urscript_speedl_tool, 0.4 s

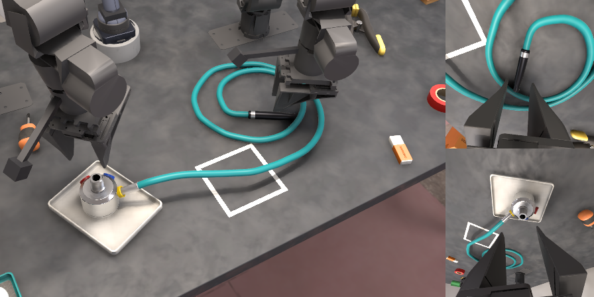R -162 656 522, 16 97 17, -95 10 30, 53. L 143 745 746, -2 100 2, 0 -2 100, 37. Camera 800, 4 77 64, 100 -6 0

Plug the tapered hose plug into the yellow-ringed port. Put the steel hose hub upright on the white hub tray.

speedl(in_tool([0.000, 0.000, 0.000, 0.00, 0.00, 0.00]), a=5) # right
rq_move(73) # right
speedl(in_tool([-0.002, -0.005, 0.025, 0.03, -0.01, -0.01]), a=5) # left
rq_move(128) # left
